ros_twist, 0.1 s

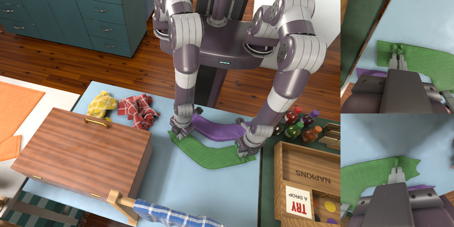R 388 -40 817, 1 0 -100, -49 -87 0, 4. L 397 236 819, 1 0 -100, 47 -88 0, 7. Base. Camera 816 18 1657, -53 -13 -84, -26 96 1

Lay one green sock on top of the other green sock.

right_twist: {linear: {x: -0.019, y: -0.035, z: -0.001}, angular: {x: 0.00, y: 0.00, z: 0.00}}
right_gripper: {position: 0.020}
left_twist: {linear: {x: -0.012, y: 0.027, z: -0.003}, angular: {x: 0.00, y: 0.00, z: 0.00}}
left_gripper: {position: 0.022}
cmd_vel: {linear: {x: 0.000, y: 0.000}, angular: {z: 0.00}}
